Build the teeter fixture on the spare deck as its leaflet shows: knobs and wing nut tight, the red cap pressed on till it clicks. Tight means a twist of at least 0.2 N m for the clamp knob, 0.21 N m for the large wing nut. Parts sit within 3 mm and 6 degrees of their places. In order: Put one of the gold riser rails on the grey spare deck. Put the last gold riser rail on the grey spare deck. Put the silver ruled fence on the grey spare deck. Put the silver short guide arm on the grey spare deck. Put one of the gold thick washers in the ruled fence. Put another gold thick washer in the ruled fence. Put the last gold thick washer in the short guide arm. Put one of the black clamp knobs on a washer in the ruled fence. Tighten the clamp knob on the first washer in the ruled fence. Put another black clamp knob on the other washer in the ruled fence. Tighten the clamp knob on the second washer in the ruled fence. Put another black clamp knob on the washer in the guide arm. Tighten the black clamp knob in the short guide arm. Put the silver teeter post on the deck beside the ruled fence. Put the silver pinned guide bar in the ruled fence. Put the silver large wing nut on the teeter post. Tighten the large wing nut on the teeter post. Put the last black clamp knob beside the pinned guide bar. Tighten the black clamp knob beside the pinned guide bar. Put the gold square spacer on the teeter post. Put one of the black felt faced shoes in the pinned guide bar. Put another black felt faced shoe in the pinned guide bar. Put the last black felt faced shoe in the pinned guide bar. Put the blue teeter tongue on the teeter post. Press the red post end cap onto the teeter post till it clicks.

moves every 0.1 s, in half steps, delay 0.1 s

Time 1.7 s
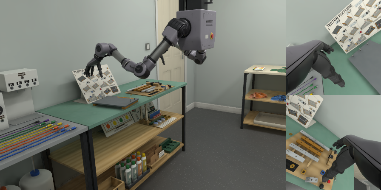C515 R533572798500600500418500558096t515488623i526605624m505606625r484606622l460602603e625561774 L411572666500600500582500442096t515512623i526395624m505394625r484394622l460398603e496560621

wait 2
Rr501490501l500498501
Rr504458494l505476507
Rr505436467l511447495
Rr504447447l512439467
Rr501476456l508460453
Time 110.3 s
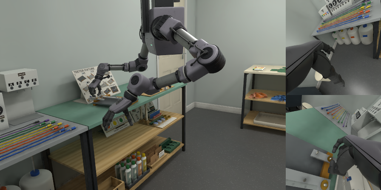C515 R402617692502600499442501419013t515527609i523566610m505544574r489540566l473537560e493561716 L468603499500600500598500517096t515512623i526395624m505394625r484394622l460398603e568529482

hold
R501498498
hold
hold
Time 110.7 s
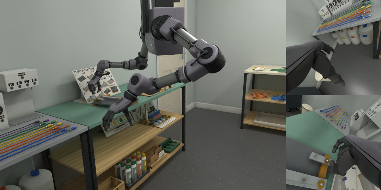C515 R402613692503600499442501419013t515527609i523566610m505544574r489540566l473538560e493559719 L468603499500600500598500517096t515512623i526395624m505394625r484394622l460398603e568529482

Rt500499502i500503504m500500503
Rt500490511i501513513m500502518
Rt500478516i502528516m500522541
Rt500470513i503532510m500544545
Rt500471504i502525501m500555533
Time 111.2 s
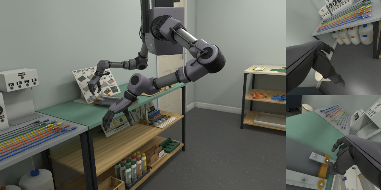C515 R402613692503600499442501419030t515517619i524580623m505546593r489540566l473538560e493559719 L468603499500600500598500517096t515512623i526395624m505394625r484394622l460398603e568529482

Rt500482499m500539513
Rt500491498m500524502
Ri500502500m500511499
hold
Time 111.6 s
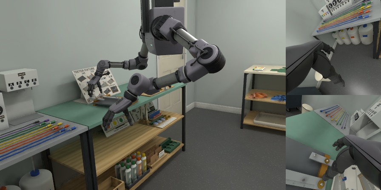C515 R402613692503600499442501419096t515489623i526605624m505600626r489540566l473538560e493559719 L468603499500600500598500517096t515512623i526395624m505394625r484394622l460398603e568529482

hold
hold
R525496528500484500500t500505501i500499500m500499500
R553494558500466500500t500509501i500496501m500496500
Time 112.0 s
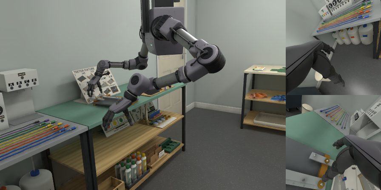C515 R402613692503600499442501419096t515488623i526606624m505606625r489540566l473538560e493559719 L468603499500600500598500518096t515512623i526395624m505394625r484394622l460398603e568529482

R569494576502458501500t500511501i499493501m500492500
R572498575499456502500t500511500i499490501m500490500
R566500568499458502500t500511500i499489500m500489500
R559498565499462502500t500511500i499489500m500489500
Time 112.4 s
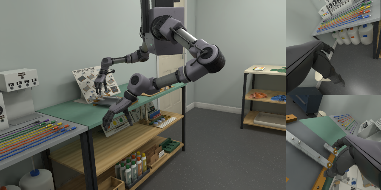C515 R415612706501600501467501406084t515500624i525598626m505599625r489540566l473538560e498543734 L468603499500600500598500517096t515512623i526395624m505394625r484394622l460398603e568529482

R547498551498470499500t500511500i499490500m500489500
R536500538498478499500t500512500i499490500m500489500
R520500520500488500500t500512500i499489500m500489500
Rt500511500i499489500m500488500
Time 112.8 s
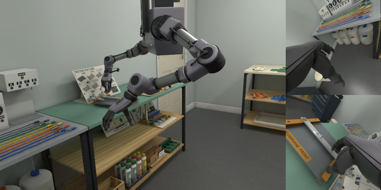C515 R426612717500600500489500401057t515513624i524585626m505585625r489540566l473538560e499531740 L468603499500600500598500517096t515512623i526395624m505394625r484394622l460398603e568529482

R500500500501498498500i499489500m500488500
Rt500502500i500495500m500495500
Rt500501500i500495500m500495500
Rt500502499m500498499l500500499
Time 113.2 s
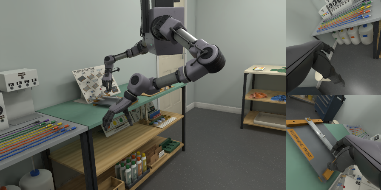C515 R426612718500600501492501400034t515523624i523572626m505572625r489540566l473538560e498531740 L468603499500600500598500517096t515512623i526395624m505394625r484394622l460398603e568529482

Rt500501500m500498500l500500499 B496496495
Rt500503500i500498500m500498500 B489489486
Rt500499501i500500499m500500501l500500501 B480481475
Rt500499500i500501500l500500501 B473473465
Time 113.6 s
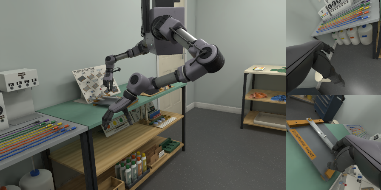C515 R430612722501600500490500401030t515524624i522570626m505570625r489540566l473538559e502531743 L467602502500600500599500516096t515512623i526395624m505394625r484394622l460398603e567529484

Ri500501500 B466467457
B460462451
B456459445
B452456440
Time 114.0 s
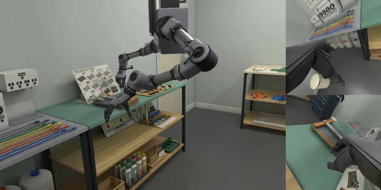C515 R456611749501600500478501402031t515524624i523570625m505570626r489540566l473538560e531531761 L467603526500600500600500504096t515512623i526395624m505394625r484394622l460398603e563529496

B450454438
B452455440
B452456441
B456459445
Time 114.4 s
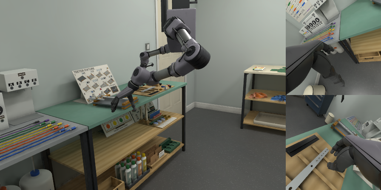C515 R501611783501600500460501408031t515524624i523570625m505570626r489540566l473538560e577531781 L471603562500600500599500485096t515512623i526395624m505394625r484394622l460398603e560529514

B460462450
B466467456
B472474465
B479480473
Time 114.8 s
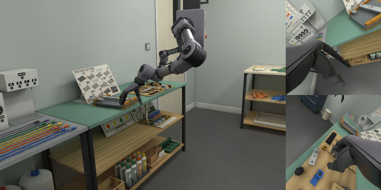C515 R543611804501600500447501415031t515524624i523570625m505570626r489540566l473538560e617531790 L480603590500600500596500471096t515512623i526395624m505394625r484394622l460398603e560529529

B488488484
R496500498
hold
hold
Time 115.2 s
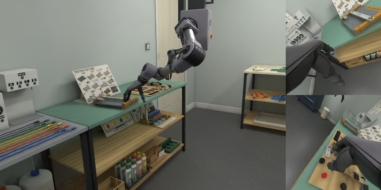C515 R559611810501600500442501418031t515524624i523570625m505570626r489540566l473538560e632531792 L484603600500600500594500465096t515512623i526395624m505394625r484394622l460398603e561529535

hold
hold
hold
R501506498
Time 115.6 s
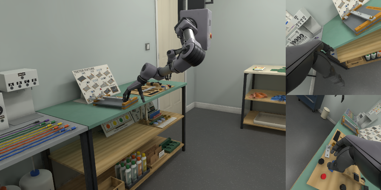C515 R558611809501600500443501418031t515524624i523570625m505570626r489540566l473538560e631531792 L483603599500600500594500465096t515512623i526395624m505394625r484394622l460398603e561529534

R509532495
R515560491
R513566490
R509558495
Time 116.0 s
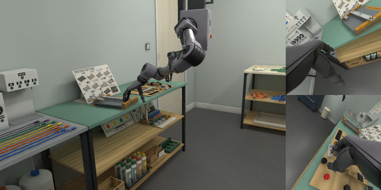C515 R559618809501600500443500418031t515524624i523570625m505570626r489540566l473538560e631537789 L483603599500600500594500465096t515512623i526395624m505394625r484394622l460398603e561529535

R504544500
R502532501
R500518500
hold
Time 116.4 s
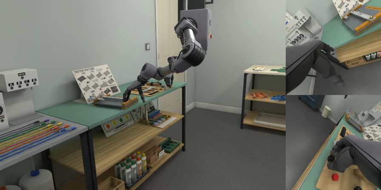C515 R561628808501600500442500418031t515524624i523570625m505570626r489540566l473538560e628546784 L483603599500600500594500465096t515512623i526395624m505394625r484394622l460398603e561529535

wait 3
R498500499
hold
R499500497
hold
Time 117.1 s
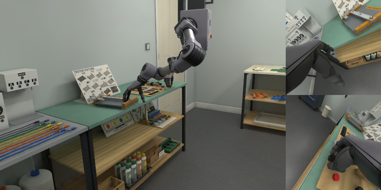C515 R560629808501600500443501418031t515524624i523570625m505570626r489540566l473538560e628547783 L483603599500600500594500465096t515512623i526395624m505394625r484394622l460398603e561529535

R500500500
hold
Rt500503500i500496500m500495499
Rt500507500i499493500m500494499
Rt500510500i499490500
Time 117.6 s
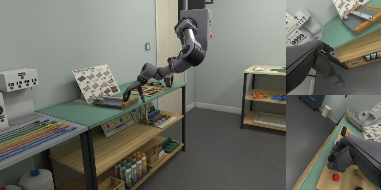C515 R560629808501600500443501418028t515525624i522568625m505568625r489540566l473538560e628547783 L483603599500600500594500465096t515512623i526395624m505394625r484394622l460398603e561529535

Rt500506500i499495500m500495500
Rt500498500i500499500m500496500
Rt500503499i500496499m500499500
Rt501512497i499492498m500497498r500500498l500500498
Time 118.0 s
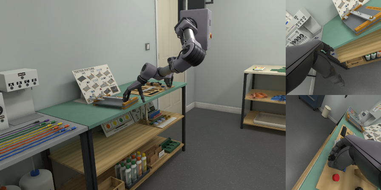C515 R560629808501600500443501418021t515527625i522564626m505563626r489540566l473538560e628547783 L483603599500600500594500465096t515512623i526395624m505394625r484394622l460398603e561529535

Rt501517495i499491497m500496497r500500497
R498482499500498500500l500500497
R493450495500496500500t502515496m500494498r500500497
R489424486500490500500t502514496r500500497l500500498
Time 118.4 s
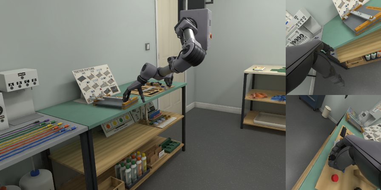C515 R560626807501600500443501418018t514530624i522563625m505564625r489540563l473538557e628546784 L483603599500600500594500465096t515512623i526395624m505394625r484394622l460398603e561529535

R480416471500482500500t502515496i499491497m500493498l500500498
R469426456499472502500t503517495i499490497m500492497r500500497l500500498
R458446442497462501500t503519494i499489497l500500498
R453470438498458499500t503520494i499488497m500491497r500501497l500501498
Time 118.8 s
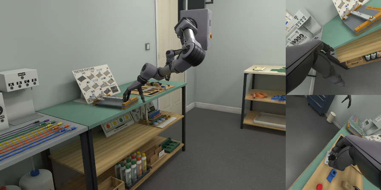C515 R555610800500600501457501409017t515530624i522562625m505563625r489540560l473538555e631534790 L483603600500600500594500465096t515512623i526395624m505394625r484394622l460398603e561529535

R453488438500458500500l500501498
R460498447500464500500i499488496r500501498l500501498
R467500460498472499500t502516495i499490497m500493497r500501499l500501498
R477500473498480499500t502514496i499491497m500494497r500501499
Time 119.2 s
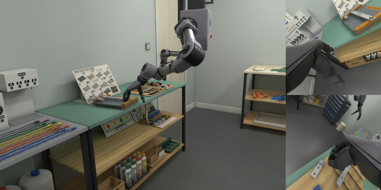C515 R546607788500600501485501401017t515530624i522562626m505563625r488541557l473539552e621550783 L483603599500600500594500465096t515512623i526395624m505394625r484394622l460398603e561529535

R490500487r500501499l500501499
Rr500501499l500501499
hold
hold
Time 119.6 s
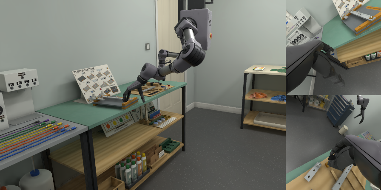C515 R544607786500600500491500400017t515530624i522562626m505563625r488543556l472540551e616556779 L483603599500600500594500465096t515512623i526395624m505394625r484394622l460398603e561529535

B501503503
B503511512
B505523524
B508535537
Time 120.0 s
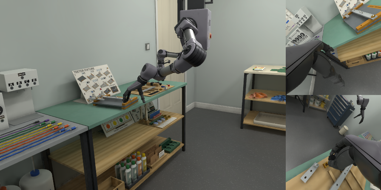C515 R540607783500600500493500400017t515530624i522562626m505563625r488543556l472540551e613556778 L483603595500600500595500468096t515512623i526395624m505394625r484394622l460398603e561529533

B510545547
B511553555
B511559562
B511563568
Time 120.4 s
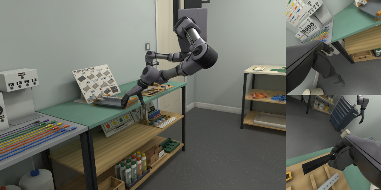C515 R512607756500600500508500400017t515530624i522562626m505563625r488543556l472540551e588556764 L484603562500600500598500482096t515512623i526395624m505394625r484394622l460398603e569529514

B512564569
B512562566
B511559562
B510553556
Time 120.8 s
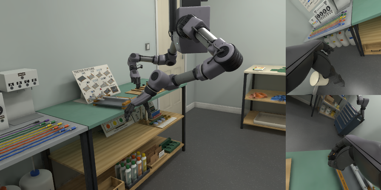C515 R481607712500600500528500404017t515530624i522562626m505563625r488543556l472540551e554556736 L493602517500600500600500502096t515512623i526395624m505394625r484394622l460398603e587529488

Rt501514496m500495498 B509546549
B507534537
Rt501516495m500494498 B505524526
Rt501514496 B503512513
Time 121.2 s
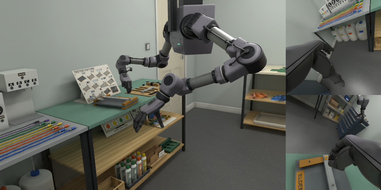C515 R467607681500600500541500409017t515530624i522562626m505563625r488543556l472540551e534556712 L504603489500600500599500516096t515512623i526395624m505394625r484394622l460398603e603529471

Rt502514496m500494498
hold
hold
hold
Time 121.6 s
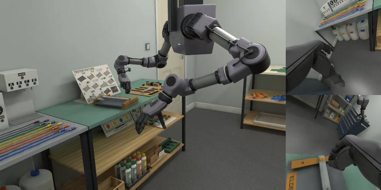C515 R465607678500600500542500409017t515530624i522562626m505563625r488543556l472540551e531556708 L506603487500600500599500517096t515512623i526395624m505394625r484394622l460398603e605529469

hold
hold
R516516503499500497500
R529530504501500494500
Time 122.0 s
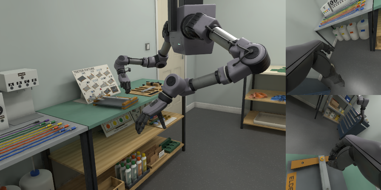C515 R466607678500600500542500409017t515530624i522562626m505563625r488543556l472540551e531556709 L506603487500600500599500517096t515512623i526395624m505394625r484394622l460398603e605529469

R524532504
R508526501
hold
R500504500
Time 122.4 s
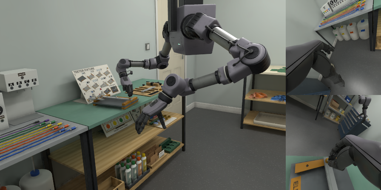C515 R470614679503600500542499409017t515530624i522562626m505563625r488543556l472540551e534558707 L506603487500600500599500517096t515512623i526395624m505394625r484394622l460398603e605529469

R500500500
hold
hold
hold
R499500502
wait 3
R501500503
R501502503
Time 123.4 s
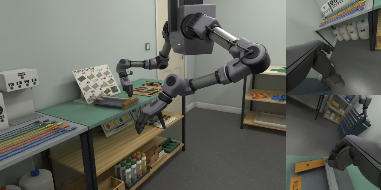C515 R470614679503600500542499409017t515530624i522562626m505563625r488543556l472540551e534558707 L506603487500600500599500517096t515512623i526395624m505394625r484394622l460398603e605529469

R502504501
R500508500
R500512500
R500512500
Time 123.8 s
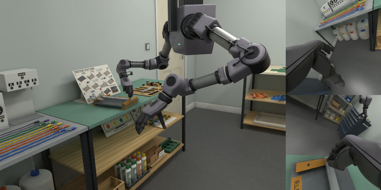C515 R470615679503600500542499409017t515530624i522562626m505563625r488543556l472540551e534559707 L506603487500600500599500517096t515512623i526395624m505394625r484394622l460398603e605529469

R500512500
R500500500t502516495i499490497m500493497
R500498500t502517495
hold
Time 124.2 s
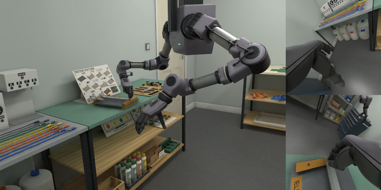C515 R470616679503600500542499409017t515530624i522562626m505563625r488543556l472540551e534559706 L506603487500600500599500517096t515512623i526395624m505394625r484394622l460398603e605529469

hold
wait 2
R500500500500506504500t502513496i499491497m500494498
R500500500499516506500t502511497i499492497m500495498
R501500498500540504500t502509498i499493498m500496499
